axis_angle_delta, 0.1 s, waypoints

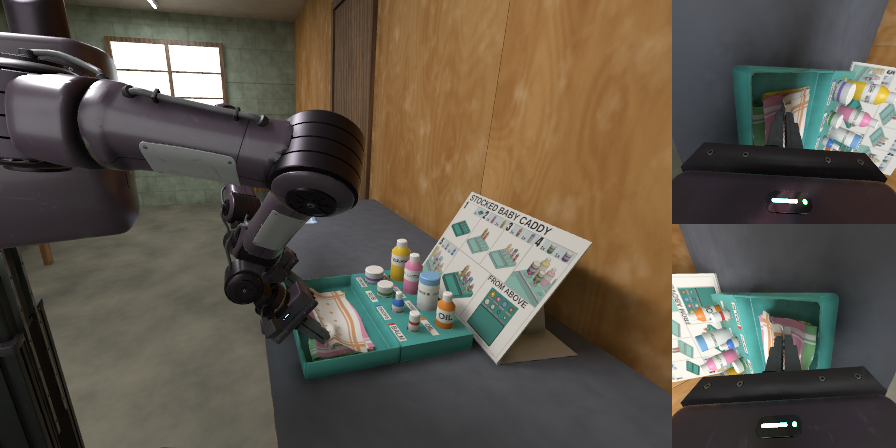R 436 -162 50, 69 -13 -71, -69 14 -71, 2. L 474 36 51, 69 -13 -71, 69 -14 71, 2. Base. Camera 185 -698 493, 44 84 -32, 89 -46 1

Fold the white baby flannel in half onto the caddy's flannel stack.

right position: -0.3 0.0 -0.4; rotation: -0.16 -0.99 -0.01 0.3; gripper: 0.0
left position: -0.3 0.0 -0.4; rotation: -0.28 -0.95 -0.14 0.3; gripper: 0.0
base: 0.0 0.0 0.0
